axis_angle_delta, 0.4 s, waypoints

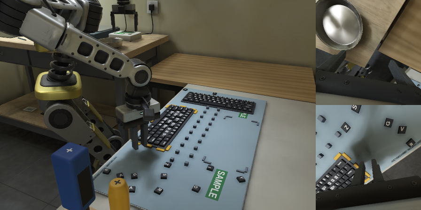R 143 -469 42, 0 1 -100, -96 -28 0, 18. L 279 316 236, 0 0 -100, 87 -50 0, 110. Base. Camera -3 -1070 452, 29 86 -43, 95 -32 0

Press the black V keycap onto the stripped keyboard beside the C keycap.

right position: -6.6 -7.5 -0.5; rotation: -0.02 0.00 -1.00 13.0
left position: 0.0 0.0 0.0
base: 0.0 0.0 0.0
